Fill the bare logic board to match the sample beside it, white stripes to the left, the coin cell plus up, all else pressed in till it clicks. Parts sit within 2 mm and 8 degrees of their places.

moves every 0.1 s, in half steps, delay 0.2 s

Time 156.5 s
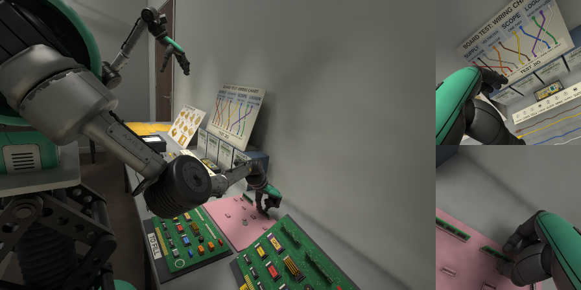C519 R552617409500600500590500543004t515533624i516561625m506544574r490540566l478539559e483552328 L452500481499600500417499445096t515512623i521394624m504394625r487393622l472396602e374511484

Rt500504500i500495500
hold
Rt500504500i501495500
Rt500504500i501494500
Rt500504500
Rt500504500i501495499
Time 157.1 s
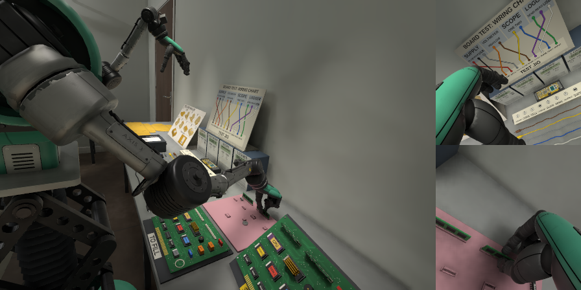C519 R552617409500600500590500543000t515537624i516556626m506544574r490540566l478539559e483552328 L452500480499600500417499445096t515512623i521394624m504394625r487393622l472396602e374511484

Rt500503499i500495498
Rt500508497i501491497m500500498r500500498l501500498
Rt501513495i502487495m500500497r500500497
Rm500500497l501500497
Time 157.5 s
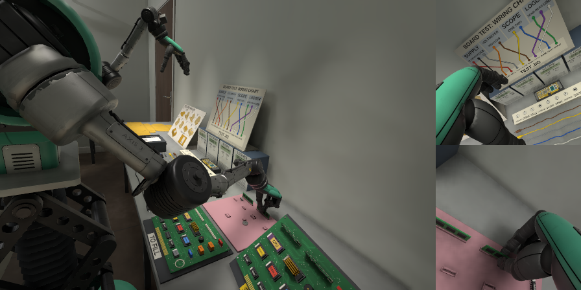C519 R552617409500600500590500543000t515538625i516554626m506544574r490540566l478539559e483552328 L452500480499600500417499445096t515512623i521394624m504394625r487393622l472396602e374511484

R498494500t501513495i502486494m500500497r500500497
R498486500i502486495m500500497r500500497l501500498
R493474497m500500497l500500498e507494484
R483462497m500500497r500500497l500500498e507494474
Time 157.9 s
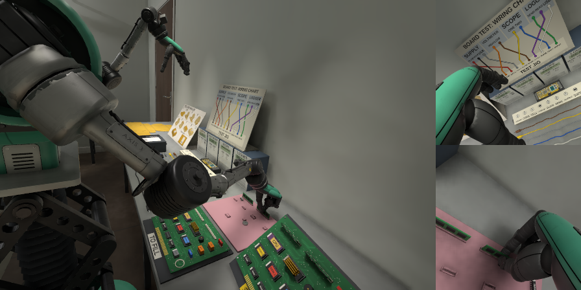C519 R552616409500600500590499543000t515539624i516553626m506544570r490540562l479539556e483552327 L452500481499600500417499445096t515512623i521394624m504394625r487393622l472396602e374511484

R462458495502500498500
R435466490502500498500m500500497r500501497l500501498
R414478486502500498500
R401486484502500498500
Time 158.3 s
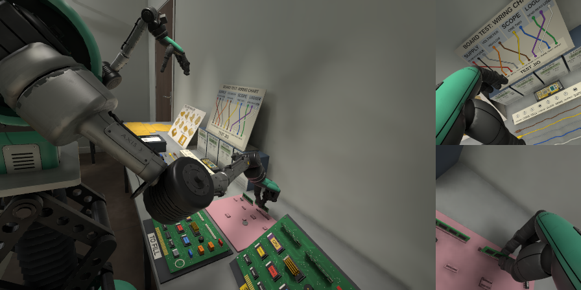C519 R546609408502600501590498543000t515539624i516553626m506544567r490540559l479539554e483553319 L452500481499600499417499445096t515512623i521394624m504394625r487393622l472396602e374511484

R395492485500500498500t502513496m500501498r500501498l500501498
R395496485500500498500e473514456
R395500485502500498500e474514460
R395502483502500498500m500500499r499502499e471514465
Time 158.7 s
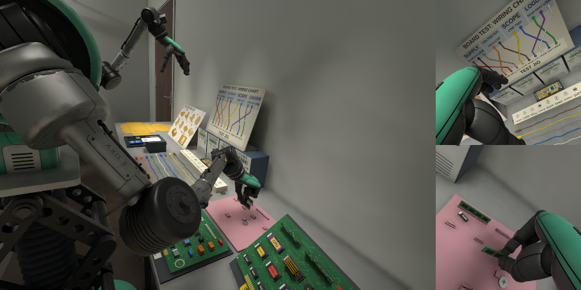C519 R528606405504600502590496543000t515539624i516553626m506544564r490541557l478541552e479556310 L452500480499600499417499445096t515512623i521394624m504394625r487393622l472396602e374511484

R395506483500500498500e468518471
R399508484500500498500e467516476
R410516487500500498500e468516482
R429522491502500498500e473514487
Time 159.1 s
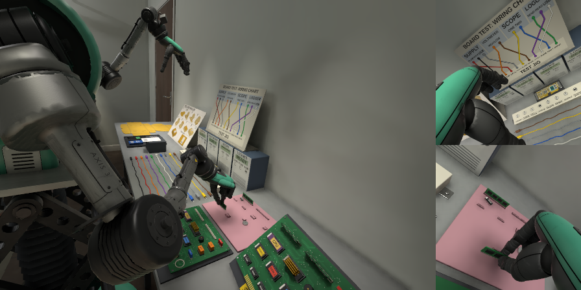C519 R504606401507600504590493543000t515539624i516553626m506545563r490543556l478541551e471560301 L452500480499600500417499445096t515512623i521394624m504394625r487393622l472396602e374511484

R454528494
R477528496
R494520499
R498510500
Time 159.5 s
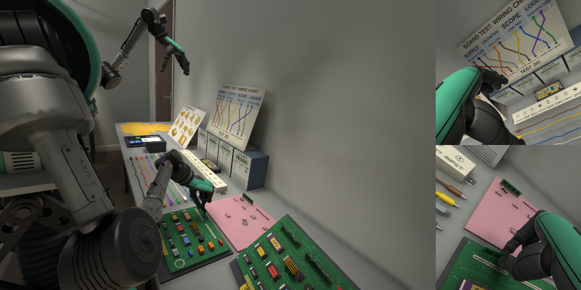C519 R491611399508600504590491542000t515539624i516553626m506545563r490543556l478541551e467562299 L452500480499600500417499445096t515512623i521394624m504394625r487393622l472396602e374511484

R500502500
hold
hold
R498500498500506498500
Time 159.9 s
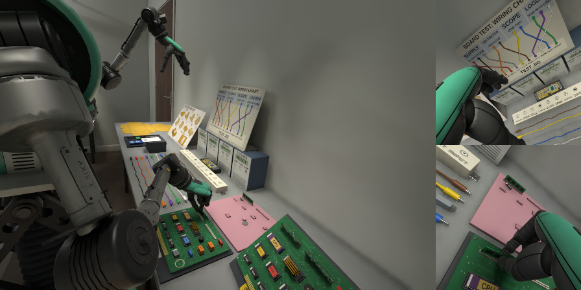C519 R491613399508600504590491542000t515539624i516553626m506545563r490543556l478541551e466562299 L452500480499600500417499445096t515512623i521394624m504394625r487393622l472396602e374511484

R498500498500512498500
R500504498500510498500
R504508497
R504510497
R502508500
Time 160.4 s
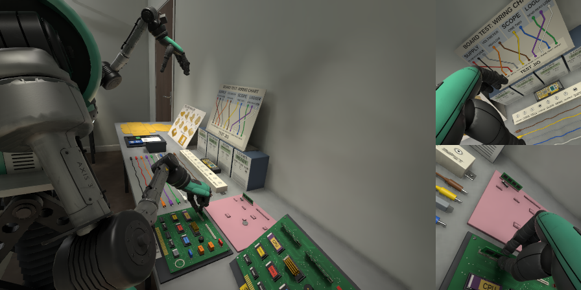C519 R491613398509600504592490537000t515539624i516553626m506545563r490543556l478541551e465564300 L452500481499600500417499445096t515512623i521394624m504394625r487393622l472396602e374511484

R500508500
R500508498
hold
hold
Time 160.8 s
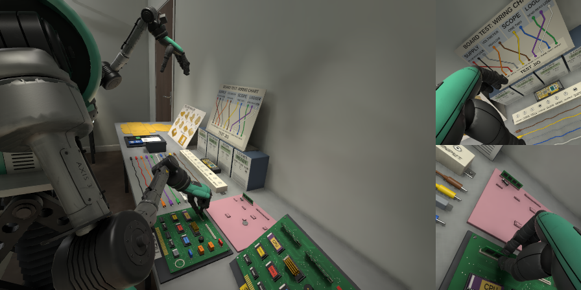C519 R491615398509599504592490537000t515539624i516552626m506545563r490543556l478541551e465564301 L452500480499600500417499445096t515512623i521394624m504394625r487393622l472396602e374511484

R500504498t502510497i502490497
R500502498t501503499i501497499
R500500498t500499500i500501500
R500500498t500499500
R498498498t500499500i499503500
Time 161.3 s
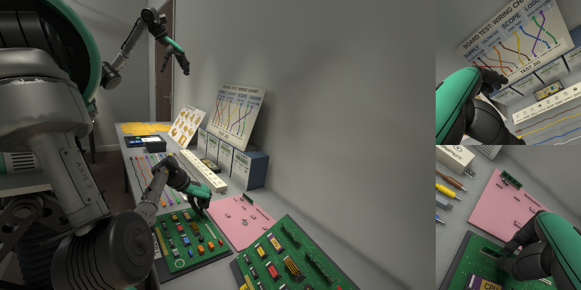C519 R491615398509599504592490537000t515538625i517553626m506545563r490543556l478541551e465564300 L452500481499600500417499445096t515512623i521394624m504394625r487393622l472396602e374511484

R498494498t500498500i499504500
R498486498t500495500i499510500m500499502r500499501l500499501
R502476502t500494500i498514500m500499506r500499502l501498503
R518468511500500502500t500497500i499510498m500498507r500498506l501498505
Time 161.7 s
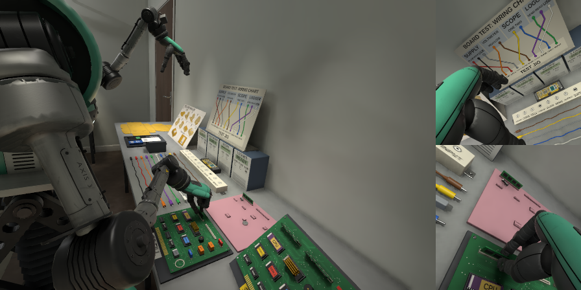C519 R491614398509600504592490537000t515536625i516554626m506545563r490543556l478541551e465564300 L452500481499600500417499445096t515512623i521394624m504394625r487393622l472396602e374511484

R537466524i500503499m500500504r500499504
R560470537499498504500i500497500m500500502e532490539
R578480548497496505500m500500502r500498503l500500502e538488552
R590488554499496504500m500500502r500498503e536486560
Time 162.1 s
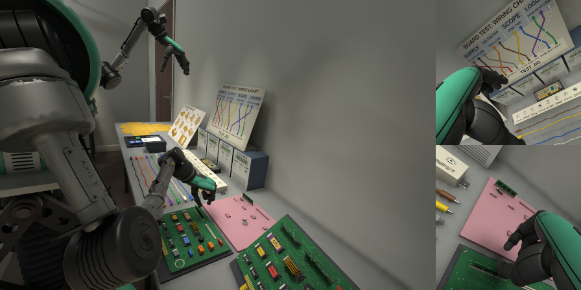C519 R498607403507600503592492538007t515532625i515564625m506544569r490541561l479539556e469563305 L452500480500600500417499445096t515512623i521394624m504394625r487393622l472396602e374511484

R592494556499498504500m500500502r500499503l500500502e533486565
R594496557499498504500m500500502r500500502
R594498557499496504500m500500502l501500502
R592502558499496504500m500500502r500501502
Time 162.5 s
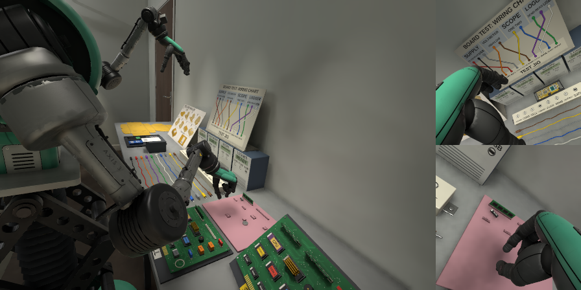C519 R514606413504600501592496540005t515532625i515562626m506543571r490539564l478539558e474560315 L452500480499600500417499445096t515512623i521394624m504394625r487393622l472396602e374511484

R592504556499498504500m500500502
R580508548500498502500
R564514539500498500500
R539524523
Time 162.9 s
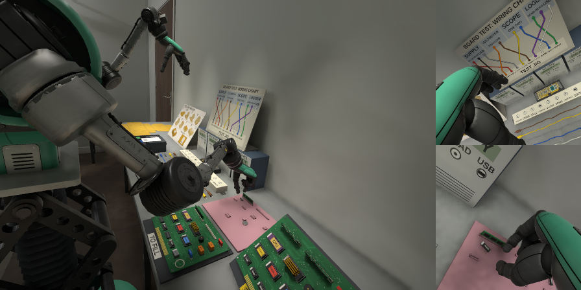C519 R535606427500600500591500542005t515532625i515561626m507543574r490540566l479539559e480553336 L452500481499600500417499445096t515512623i521394624m504394625r487393622l472396602e374511484

R521526512
R507520503
hold
hold
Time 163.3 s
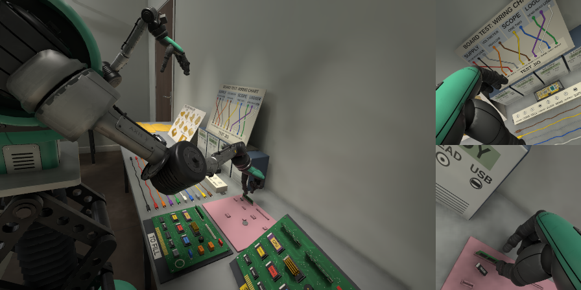C519 R541611430500600499591500543005t515532625i515561626m507543574r490540566l479539559e480550344 L452500481499600500417499445096t515512623i521394624m504394625r487393622l472396602e374511484

hold
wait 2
R498506498
R497514496502498502500
R498520498
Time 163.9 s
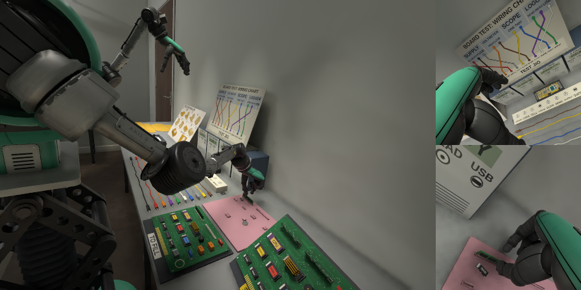C519 R541611430500600500591500543005t515532625i515561626m507543574r490540566l479539559e480550344 L452500481499600500417499445096t515512623i521394624m504394625r487393622l472396602e374511484

R500520498500500500500
R500516500
R500510500
R500504500
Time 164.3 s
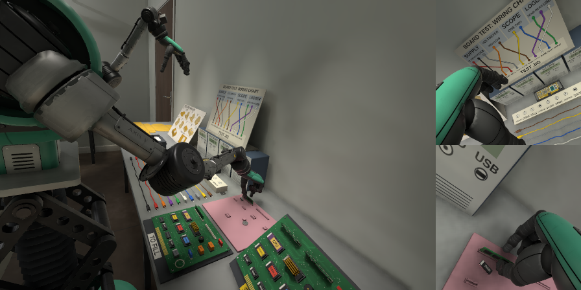C519 R540615430500600500590500543005t515532625i515561626m507543574r490540566l479539559e479551344 L452500480499600500417499445096t515512623i521394624m504394625r487393622l472396602e374511484

hold
R500500500
hold
Rt500504500i501496500
Rt500506500i501494500
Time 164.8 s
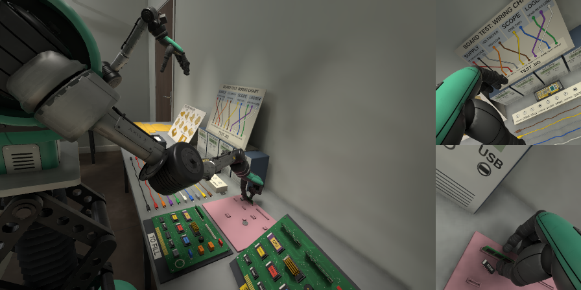C519 R540617430500600500590500543005t515532625i515561626m507543574r490540566l479539559e479551345 L452500480499600500417499445096t515512623i521394624m504394625r487393622l472396602e374511484

Rt500506500i501493500
Rt500506500i501493500
R500498500t500506499i501494499
R500490500t500503499i500496499
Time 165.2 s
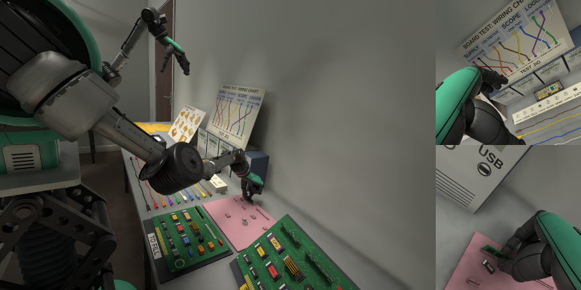C519 R540617430500600500590500543000t515538625i516555626m507543574r490540566l479539559e479551345 L452500481499600500417499445096t515512623i521394624m504394625r487393622l472396602e374511484

R498480498t501507497i501492497m500500499r500500499l500500499
R492466489t501512495i502488495m500500497r500500497l500500497e511500471
R483458477t501514495i502487495l501500497
R465460456502500498500i502487495m500500497r500500497
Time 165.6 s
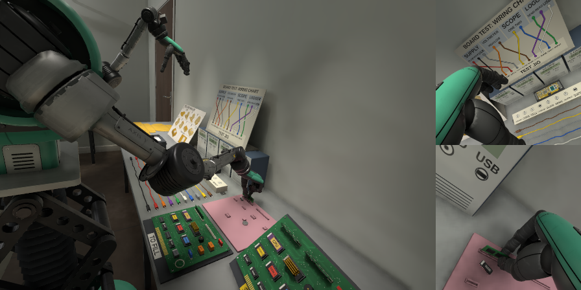C519 R540614430500600500590500543000t515538625i516553626m507543574r490540566l479539559e479551344 L452500481499600500417499445096t515512623i521394624m504394625r487393622l472396602e374511484

R449472436501500496500m500500497r500500497l501501497
R438482422m500500497
R433488415502500498500m500500497r500500497
R431494413t502513496m500500497r500500497l500500498e481510392
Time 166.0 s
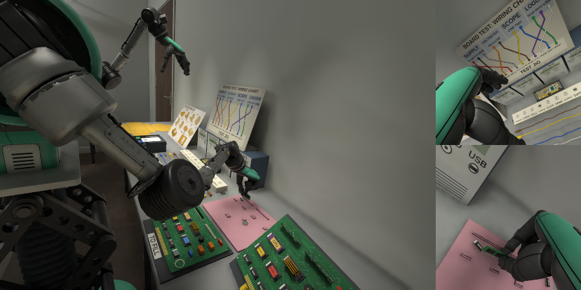C519 R531606417503600501590497543000t515539624i516553626m507543569r490540561l479540555e479556324 L452500480499600499417499445096t515512623i521394624m504394625r487393622l472396602e374511484

R431498413500498498500e480500396
R431500413500498498500m500500497r500501497l500500498e477494401
R431502415502500498500e473486403
R431506417502500498500
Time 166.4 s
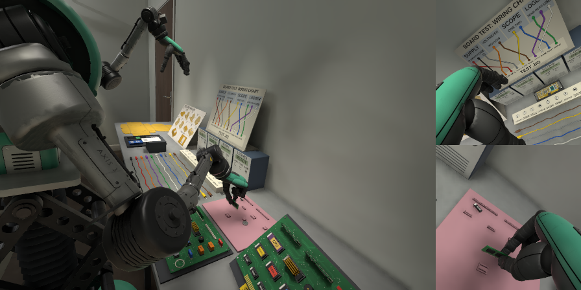C519 R518605401505600503590494543000t515540624i516553626m507543566r490540559l479540553e476557307 L452500481499600499417499445096t515512623i521394624m504394625r487393622l472396602e374511484

R436510421500500498500m500501498r500501499l500501499
R447518433500500498500
R460524451
R476526472m500501499r499501499l500501499
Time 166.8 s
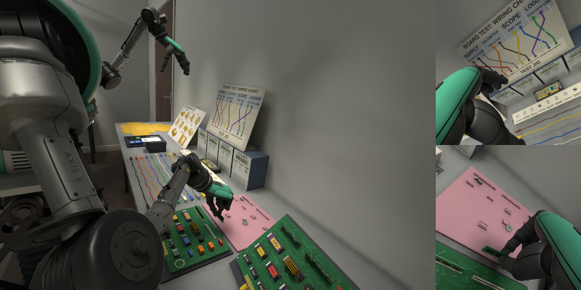C519 R505607384507600504590492543000t515540624i516553626m507544564r490541557l479541551e471554287 L452500480499600499417499445096t515512623i521394624m504394625r487393622l472396602e374511484

R491526487
R499516496
hold
hold
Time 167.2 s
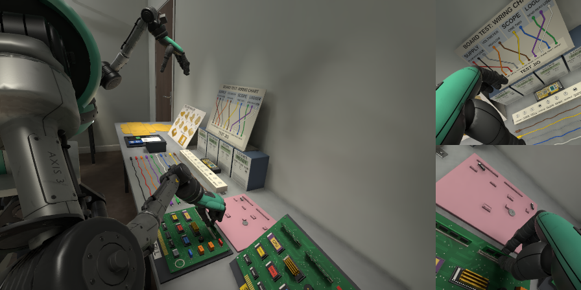C519 R501612379507600504590492543000t515540624i516553626m507545563r490542556l478542550e467552281 L452500481499600500417499445096t515512623i521394624m504394625r487393622l472396602e374511484

R496502501502504498500
R496504501501510496500
R500508498
R504512497
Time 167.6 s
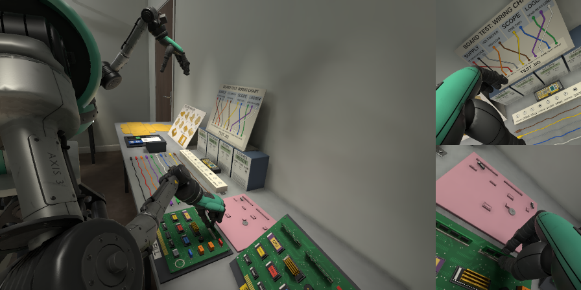C519 R501613379509600504591490540000t515540624i516553626m507545563r490542556l478542550e466553282 L452500480499600500417499445096t515512623i521394624m504394625r487393622l472396602e374511484

R504512499
R502510500
R500508500
R498508500
